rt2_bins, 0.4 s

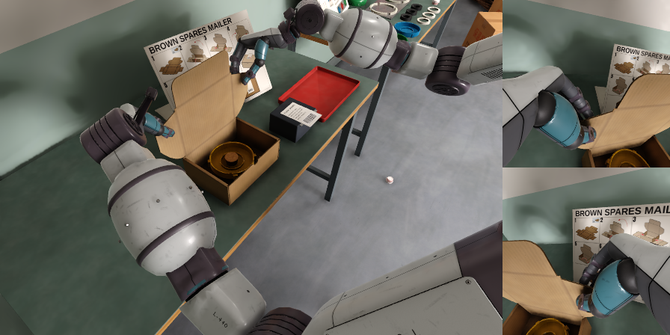R 776 -102 996, 0 68 -73, 100 -4 -3, 15, tips 22 39 153, 30 75 155, 5 73 155. L 785 204 997, -5 -69 -73, -100 3 3, 13, tips 21 -40 154, 30 -74 155, 6 -73 155. Base. Camera 228 577 1540, 41 -54 -74, -80 -60 0

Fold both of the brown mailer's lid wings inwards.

0 128 128 128 128 128 128 253 128 132 128 128 122 128 128 124 128 128 128 128 128 128 128 255 128 123 128 128 133 128 128 133 128 128 128 128
